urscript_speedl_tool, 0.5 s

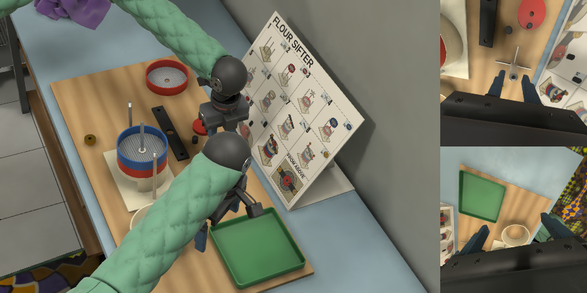R 81 1153 852, -1 100 0, -55 0 -84, 110. L 98 1277 1203, 0 100 0, 91 0 41, 36. Base. Camera 1369, 6 73 68, 100 -7 0

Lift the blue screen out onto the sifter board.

speedl(in_tool([0.000, 0.000, 0.000, 0.00, 0.00, 0.00]), a=5) # right
rq_move(0) # right
speedl(in_tool([0.034, -0.102, -0.148, -0.04, 0.30, 0.58]), a=5) # left
rq_move(209) # left
set_base([0.000, 0.000, 0.000])
